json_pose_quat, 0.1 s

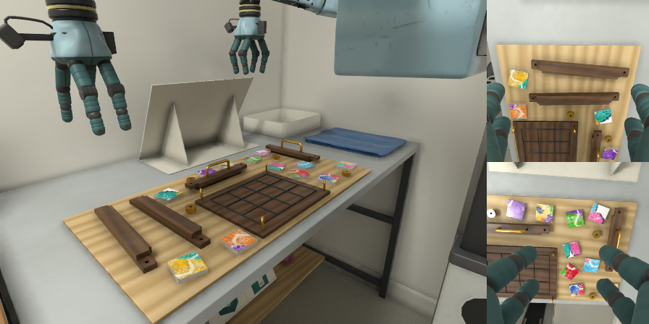R 519 -159 304, 2 -1 -100, 6 -100 1, 56, tips 19 -36 131, 19 37 131, -19 37 131, -19 -37 131. L 395 331 249, 0 0 -100, 100 0 0, 112, tips 19 66 131, 19 -66 131, -19 -66 131, -19 66 131. Base. Camera -76 490 332, 65 -68 -34, -72 -69 -1
{"right": {"position": [0.519, -0.159, 0.304], "rotation": [0.004, 1.000, 0.029, 0.012], "gripper": 0.056, "thumb": [0.019, -0.036, 0.131], "index": [0.019, 0.037, 0.131], "middle": [-0.019, 0.037, 0.131], "ring": [-0.019, -0.037, 0.131]}, "left": {"position": [0.395, 0.331, 0.249], "rotation": [0.001, 0.708, 0.707, -0.002], "gripper": 0.112, "thumb": [0.019, 0.066, 0.131], "index": [0.019, -0.066, 0.131], "middle": [-0.019, -0.066, 0.131], "ring": [-0.019, 0.066, 0.131]}, "base": [0.000, 0.000, 0.000]}

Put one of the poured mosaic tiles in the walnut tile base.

{"right": {"position": [0.479, -0.183, 0.244], "rotation": [0.000, 0.983, 0.185, -0.001], "gripper": 0.050, "thumb": [0.019, -0.034, 0.131], "index": [0.019, 0.034, 0.131], "middle": [-0.019, 0.035, 0.131], "ring": [-0.019, -0.035, 0.131]}, "left": {"rotation": [0.001, 0.708, 0.707, -0.001]}}
